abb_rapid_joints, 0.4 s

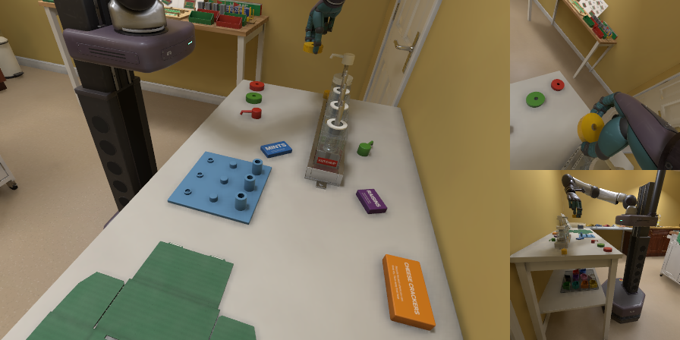R joints 34 74 86 85 -40 70 -67, 513 183 1072, 0 0 -100, -35 94 0, 52, tips 15 10 124, 23 76 126, 6 77 125, -10 41 61, -22 40 56. Torso joints 782. Base. Camera 582 -708 1289, -18 76 -63, 96 28 7
MoveAbsJ [33.8,73.9,86.1,84.8,-40.1,70.4,-66.8], vmax, fine, tool0;
g_MoveTo 51.9;
Set_thumb [15.0,9.8,124.5];
Set_index [23.3,76.4,125.7];
Set_middle [6.3,77.0,125.4];
Set_ring [-9.9,41.1,61.5];
Set_little [-21.6,40.0,55.7];
Set_torso [781.8];
Set_base [0.0,0.0,0.0];

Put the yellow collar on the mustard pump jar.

MoveAbsJ [27.1,76.3,86.3,56.8,-39.3,96.5,-92.1], vmax, fine, tool0;
g_MoveTo 36.5;
Set_thumb [15.0,14.3,124.4];
Set_index [23.7,73.3,124.9];
Set_middle [6.2,74.2,125.0];
Set_ring [-10.0,41.2,61.2];
Set_little [-21.0,40.0,55.4];
Set_base [-0.2,0.2,0.0];
